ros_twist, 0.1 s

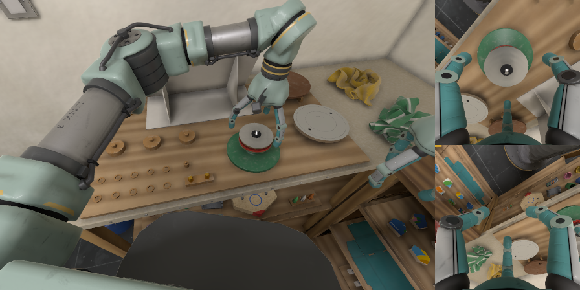R 325 -297 1048, 0 0 -100, 66 75 0, 72, tips 0 -43 146, 38 22 146, -38 22 146. L 494 -50 988, -4 6 -100, -17 98 7, 132, tips 0 73 147, 65 -37 147, -65 -38 147. Base. Head 8 50. Camera 102 8 1357, 63 9 -77, 14 -99 0

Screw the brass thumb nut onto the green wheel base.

right_twist: {linear: {x: 0.000, y: 0.000, z: 0.000}, angular: {x: 0.00, y: 0.00, z: 0.00}}
right_gripper: {position: 0.072}
right_thumb: {thumb_x: 0.000, thumb_y: 0.000, thumb_z: 0.000}
right_index: {index_x: 0.000, index_y: 0.000, index_z: 0.000}
right_middle: {middle_x: 0.000, middle_y: 0.000, middle_z: 0.000}
left_twist: {linear: {x: -0.036, y: 0.197, z: 0.007}, angular: {x: -0.08, y: -0.01, z: 0.10}}
left_gripper: {position: 0.116}
left_thumb: {thumb_x: 0.000, thumb_y: -0.017, thumb_z: 0.005}
left_index: {index_x: -0.042, index_y: 0.023, index_z: 0.006}
left_middle: {middle_x: 0.034, middle_y: 0.015, middle_z: 0.002}
cmd_vel: {linear: {x: 0.000, y: 0.000}, angular: {z: 0.00}}
head: {pan: 0.00, tilt: 0.00}
